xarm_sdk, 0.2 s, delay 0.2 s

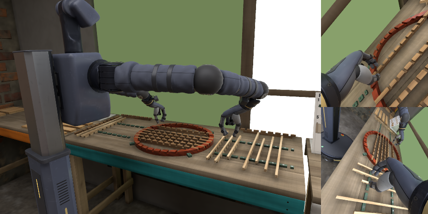R 450 -498 915, 0 0 -100, 0 100 0, 24, tips 15 27 124, 23 67 126, 6 67 126, -10 40 66, -21 39 59. L 598 27 849, 3 -2 -100, -99 16 -3, 24, tips 15 -28 124, 24 -66 125, 6 -66 125, -10 -40 65, -21 -39 60. Base. Camera -452 -877 1269, 74 63 -23, 64 -77 -4
right.set_servo_cartesian([449.7, -498.1, 915.4, -180.0, 0.0, 180.0])
right.set_gripper_position(216)
right.move_thumb(14.7, 27.1, 124.5)
right.move_index(23.1, 66.6, 125.7)
right.move_middle(5.9, 66.5, 125.7)
right.move_ring(-10.1, 40.3, 65.7)
right.move_little(-21.2, 38.6, 59.3)
left.set_servo_cartesian([597.6, 27.4, 849.0, -178.3, -1.1, -99.2])
left.set_gripper_position(210)
left.move_thumb(14.8, -27.7, 124.4)
left.move_index(24.0, -66.3, 125.4)
left.move_middle(6.0, -66.5, 124.9)
left.move_ring(-9.9, -40.0, 65.5)
left.move_little(-21.5, -39.2, 59.9)
base.move(0.0, 0.0, 0.0)

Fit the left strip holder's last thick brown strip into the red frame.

right.set_servo_cartesian([449.5, -499.1, 914.8, -180.0, 0.0, 179.9])
right.set_gripper_position(219)
right.move_thumb(14.7, 26.9, 124.9)
right.move_index(23.2, 66.4, 125.9)
right.move_middle(5.8, 66.9, 126.2)
right.move_ring(-10.4, 40.4, 65.2)
right.move_little(-20.5, 38.8, 58.6)
left.set_servo_cartesian([557.7, 141.9, 848.7, -178.9, -0.8, -118.6])
left.set_gripper_position(207)
left.move_thumb(14.9, -27.6, 124.4)
left.move_index(24.0, -66.4, 125.4)
left.move_ring(-9.7, -40.0, 65.2)
left.move_little(-21.2, -39.4, 60.0)
